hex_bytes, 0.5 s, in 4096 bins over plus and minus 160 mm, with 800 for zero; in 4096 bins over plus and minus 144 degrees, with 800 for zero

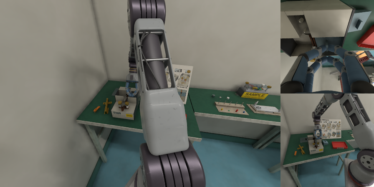R -59 455 597, -8 89 -45, 98 0 -18, 0, tips 18 -8 146, 18 8 146, -18 5 145, -18 -5 145. Base. Head -50 37. Camera 1388, 0 60 80, 100 0 0

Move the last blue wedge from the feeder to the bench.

6E58045C57FF8017FDFFF800800800800800800800800800800800800800800800800800
